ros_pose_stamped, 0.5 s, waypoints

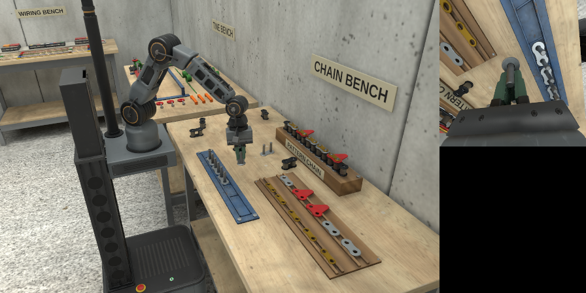R 385 -340 115, 0 -14 -99, -96 29 -4, 11. Base. Camera -35 -1404 770, 27 84 -47, 95 -32 -4
pose: {position: {x: 0.3852, y: -0.3400, z: 0.1152}, orientation: {x: 0.594, y: -0.802, z: 0.056, w: 0.039}}
gripper: {position: 0.0106}
base: {forward: 0.0000, left: 0.0000, turn_left: 0.000}

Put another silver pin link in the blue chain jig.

pose: {position: {x: 0.3203, y: -0.3935, z: 0.0875}, orientation: {x: 0.694, y: -0.709, z: 0.091, w: 0.088}}
gripper: {position: 0.0000}
